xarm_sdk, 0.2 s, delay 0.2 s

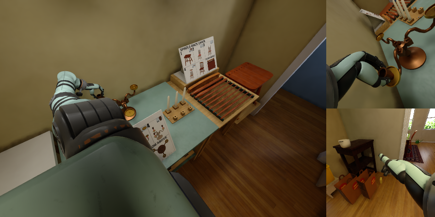R 277 -706 338, 74 6 -67, 8 -100 0, 0, tips 54 81 67, 19 68 88, 4 70 94. L 46 790 204, 1 0 -100, -98 -20 -1, 23, tips 13 -19 105, 21 -55 105, 5 -55 105. Base. Head 54 50. Camera 37 63 785, 37 52 -77, 81 -59 0
right.set_servo_cartesian([277.2, -706.4, 337.6, -180.0, -48.3, 4.8])
right.set_gripper_position(0)
right.move_thumb(54.4, 80.5, 67.3)
right.move_index(19.0, 67.9, 88.1)
right.move_middle(4.2, 70.4, 93.7)
left.set_servo_cartesian([46.0, 790.2, 204.1, -179.4, -0.3, -78.3])
left.set_gripper_position(246)
left.move_thumb(13.5, -19.3, 104.6)
left.move_index(20.6, -55.0, 105.5)
left.move_middle(5.1, -55.4, 105.1)
base.move(0.0, 0.0, 0.0)
head.move(54.0, 50.0)

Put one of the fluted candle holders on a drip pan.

right.set_servo_cartesian([276.5, -706.8, 337.5, -179.9, -48.3, 4.8])
right.move_thumb(54.0, 80.8, 67.1)
right.move_index(19.1, 68.0, 88.1)
right.move_middle(4.3, 70.1, 93.8)
left.set_servo_cartesian([45.3, 789.0, 203.0, -179.7, -0.3, -78.3])
left.set_gripper_position(250)
left.move_thumb(13.4, -18.2, 104.5)
left.move_index(20.5, -56.0, 105.4)
left.move_middle(5.1, -56.6, 105.1)
base.move(0.0, 0.1, 0.0)
head.move(53.9, 50.0)
